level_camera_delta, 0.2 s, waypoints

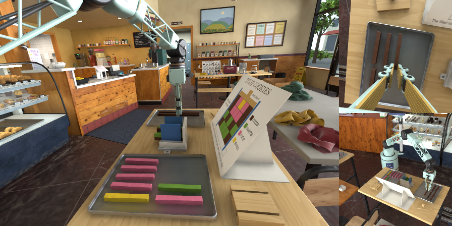R 40 312 922, 0 100 0, -13 0 -99, 12. Base. Camera 367, -2 33 94, 100 5 0

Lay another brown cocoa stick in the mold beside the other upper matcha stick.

R500492500500500500498 B500500500
